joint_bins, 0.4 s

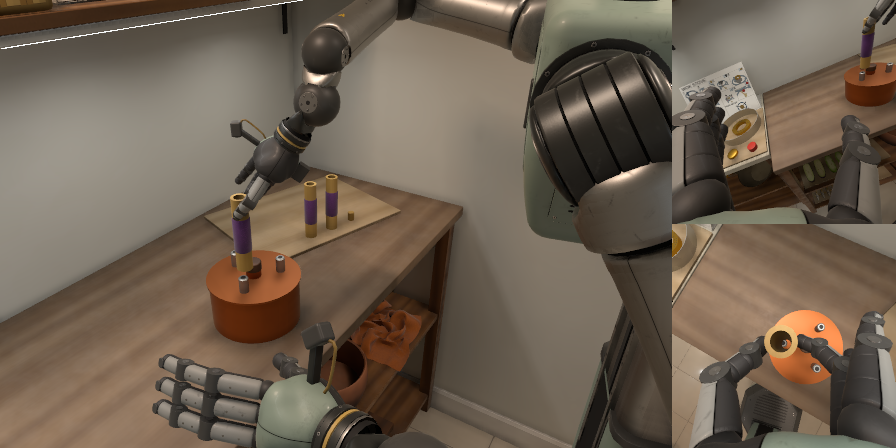R joints 100 24 -106 111 -61 -28 -115, 590 -13 286, 55 19 -81, 32 -95 0, 26, tips 0 -24 145, 23 87 142, 0 19 146, -23 78 145. L joints -35 10 57 132 -63 12 105, 392 380 306, 91 -38 -16, -41 -83 -39, 126, tips 0 76 145, 23 -74 147, 0 -74 147, -23 -74 147. Torso joints 902. Base. Camera 151 740 722, 29 -83 -48, -94 -33 1

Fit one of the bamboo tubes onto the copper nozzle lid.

125 124 127 124 133 127 122 23 128 128 128 128 128 128 128 128 128 128 128 128 128 128 128 127 128 128 128 255 128 128 128 128 128 128 128 128 128 128 128 128 128 128 128 128
